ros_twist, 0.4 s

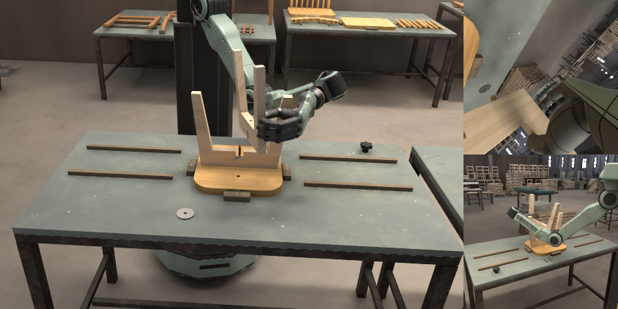R 702 74 245, -6 -100 -5, 95 -4 -31, 36, tips 22 30 148, 27 89 150, 5 82 150, -16 80 145. Base. Camera 1761 -193 753, -86 15 -49, 16 99 2

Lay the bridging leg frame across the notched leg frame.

twist: {linear: {x: -0.078, y: -0.094, z: -0.078}, angular: {x: -0.20, y: 0.13, z: -0.43}}
gripper: {position: 0.021}
thumb: {thumb_x: -0.004, thumb_y: -0.001, thumb_z: 0.002}
index: {index_x: 0.000, index_y: 0.000, index_z: 0.000}
middle: {middle_x: 0.002, middle_y: -0.004, middle_z: -0.002}
ring: {ring_x: 0.000, ring_y: 0.000, ring_z: 0.000}
cmd_vel: {linear: {x: 0.000, y: 0.000}, angular: {z: 0.000}}
